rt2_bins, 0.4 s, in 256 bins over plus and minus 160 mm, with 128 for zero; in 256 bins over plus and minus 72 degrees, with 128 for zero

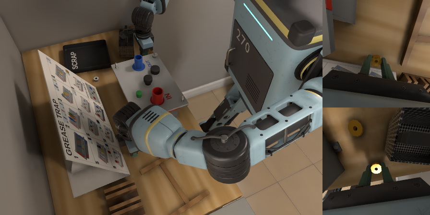R 368 -346 873, -1 0 -100, 15 -99 0, 27. L 514 112 874, -1 0 -100, -16 99 0, 27. Base. Camera 559 524 1705, -19 -55 -81, -96 26 5

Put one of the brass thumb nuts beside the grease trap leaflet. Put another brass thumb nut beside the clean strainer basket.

0 128 128 122 128 128 128 204 128 128 122 128 128 128 204 128 128 128
